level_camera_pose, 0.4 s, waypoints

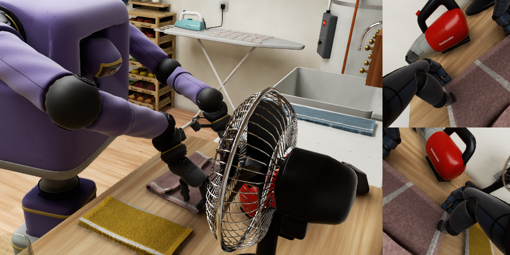R 29 558 789, -1 100 -1, 82 0 -57, 27, tips 17 19 106, 26 61 106, 7 61 106. L 137 556 945, 0 100 -1, -82 0 57, 27, tips 17 -19 106, 26 -62 107, 7 -62 107. Camera 580, 2 42 91, 100 -4 0
R507640447499600499582500443027t500500500i500500500m500500500 L534639486500600499418500557027t500500500i500500500m500500500

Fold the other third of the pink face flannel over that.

R508641447499600499582500443028i500501500 L535640486500600499418500557027
